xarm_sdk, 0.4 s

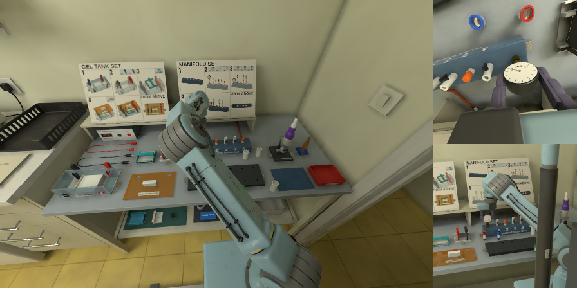R 624 216 111, 0 0 -100, 7 100 0, 49. Base. Head -4 44. Camera 21 179 636, 72 -5 -70, -7 -100 0
arm.set_servo_cartesian([623.8, 216.0, 111.0, 179.8, 0.0, 176.1])
arm.set_gripper_position(574)
base.move(0.0, 0.0, 0.0)
head.move(-4.2, 44.2)

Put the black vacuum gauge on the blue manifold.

arm.set_servo_cartesian([626.0, 214.0, 114.2, 179.5, 0.3, 175.4])
arm.set_gripper_position(706)
base.move(0.0, 0.1, 0.0)
